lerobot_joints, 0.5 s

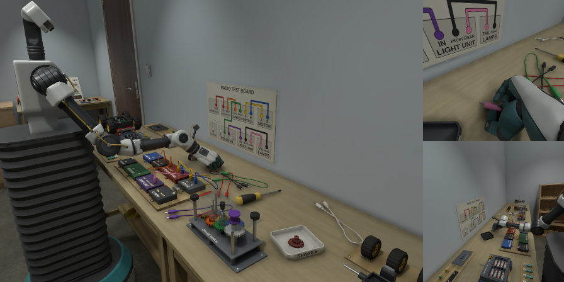R joints 27 20 65 -2 -48 73, 619 -450 -1, 46 23 -85, 45 -89 0, 8, tips 17 30 106, 18 64 108, 6 43 74, -10 40 66, -21 39 60. Torso joints 341. Base. Camera -88 -1488 533, 53 79 -31, 83 -56 -3
{"j1.pos": 27.2, "j2.pos": 20.0, "j3.pos": 64.9, "j4.pos": -2.2, "j5.pos": -47.5, "j6.pos": 73.1, "grip.pos": 8, "thumb_x.pos": 17.2, "thumb_y.pos": 30.4, "thumb_z.pos": 106.0, "index_x.pos": 17.6, "index_y.pos": 63.7, "index_z.pos": 107.8, "middle_x.pos": 6.5, "middle_y.pos": 43.1, "middle_z.pos": 74.1, "ring_x.pos": -9.9, "ring_y.pos": 40.0, "ring_z.pos": 65.8, "little_x.pos": -21.2, "little_y.pos": 38.9, "little_z.pos": 59.6, "t1.pos": 340.6, "forward.pos": 0.0, "left.pos": 0.0, "turn_left.pos": 0.0}

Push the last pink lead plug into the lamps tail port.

{"j1.pos": 27.5, "j2.pos": 19.7, "j3.pos": 63.9, "j4.pos": -2.5, "j5.pos": -46.8, "j6.pos": 73.2, "grip.pos": 1, "thumb_x.pos": 17.2, "thumb_y.pos": 35.5, "thumb_z.pos": 106.0, "index_x.pos": 17.6, "index_y.pos": 58.7, "index_z.pos": 107.8, "middle_x.pos": 6.4, "middle_y.pos": 43.1, "middle_z.pos": 74.2, "ring_x.pos": -9.9, "ring_y.pos": 39.9, "ring_z.pos": 65.8, "little_x.pos": -20.9, "little_y.pos": 38.9, "little_z.pos": 59.6, "t1.pos": 340.6, "forward.pos": 0.0, "left.pos": -0.1, "turn_left.pos": 0.0}
